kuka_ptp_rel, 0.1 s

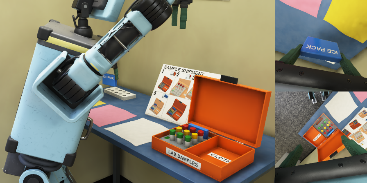R joints 152 9 -89 62 -53 115 -118, 429 -45 534, 0 0 -100, 0 100 0, 110. L joints 96 124 -85 114 85 -70 38, 215 667 161, 18 19 -97, -72 69 0, 100. Torso joints 466. Base. Camera 93 -1263 636, 15 95 -28, 99 -15 2

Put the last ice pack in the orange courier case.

R: PTP_REL {A1 -0.40, A2 0.09, A3 -0.11, A4 0.28, A5 -0.04, A6 -0.25, A7 0.04}
L: PTP_REL {A1 -0.21, A2 -1.74, A3 0.47, A4 2.88, A5 -1.58, A6 -1.06, A7 4.25}
L: GRIP(87.9)
SET_torso({t1 1.6})
